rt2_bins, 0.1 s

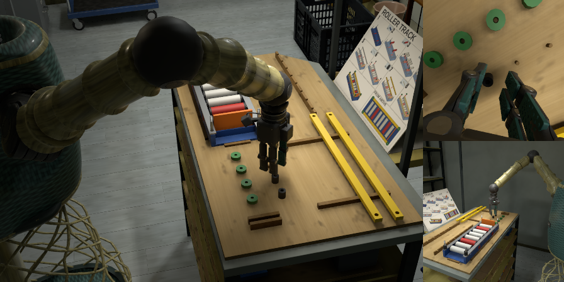R 625 -381 71, 1 0 -100, 88 47 1, 32. Base. Camera 11 -1339 989, 33 73 -60, 89 -45 -5

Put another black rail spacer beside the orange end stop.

0 128 125 126 128 128 128 181 128 128 128
